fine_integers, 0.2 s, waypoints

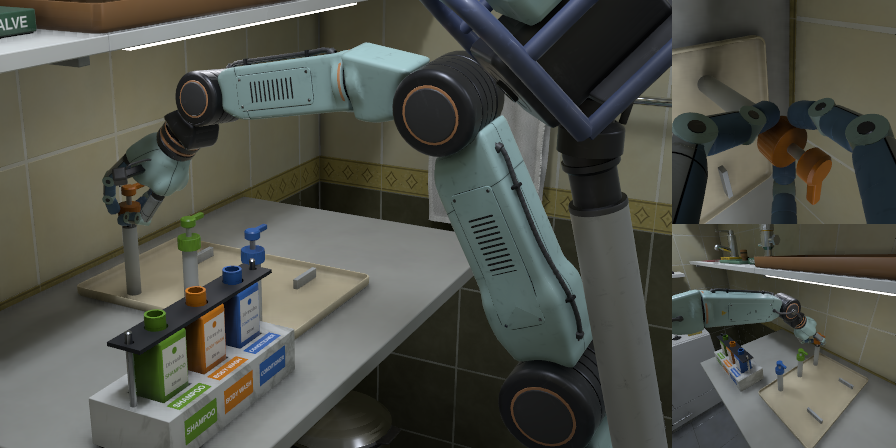R 586 -277 992, 61 -29 -74, 36 -73 58, 25, tips 0 -12 146, 10 6 146, -33 19 147. Base. Camera 207 1044 1428, 5 -95 -32, -100 -5 0
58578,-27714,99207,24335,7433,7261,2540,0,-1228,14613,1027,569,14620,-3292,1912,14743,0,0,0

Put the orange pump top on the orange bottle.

57914,-27377,103368,23709,7249,7810,1040,0,-1143,14554,989,558,14673,-2932,1684,14662,3,-13,1
